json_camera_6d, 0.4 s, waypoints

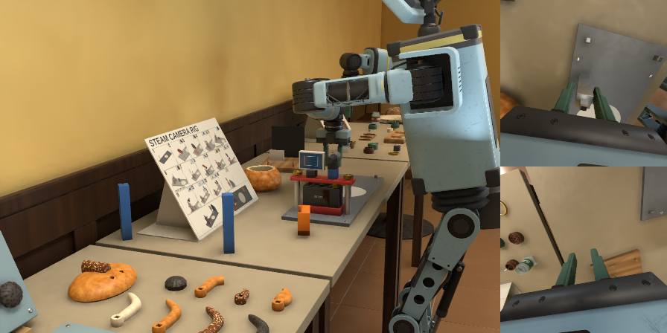R 396 -212 2327, 0 97 22, -39 21 -90, 27. L 294 -13 2057, 2 97 23, 92 7 -38, 35. Base. Camera 1376, -2 -97 -22
{"right": {"position": [0.396, -0.212, 2.327], "rotation": [0.921, 0.085, -0.379, -0.388, 0.205, -0.898], "gripper": 0.027}, "left": {"position": [0.294, -0.013, 2.057], "rotation": [0.382, -0.215, 0.899, 0.924, 0.073, -0.375], "gripper": 0.035}, "base": [0.000, 0.000, 0.000]}

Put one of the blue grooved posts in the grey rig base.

{"right": {"position": [0.396, -0.212, 2.327], "rotation": [0.921, 0.085, -0.379, -0.389, 0.205, -0.898], "gripper": 0.027}, "left": {"position": [0.294, -0.024, 2.055], "rotation": [0.382, -0.214, 0.899, 0.924, 0.072, -0.375], "gripper": 0.035}, "base": [0.000, 0.000, 0.000]}
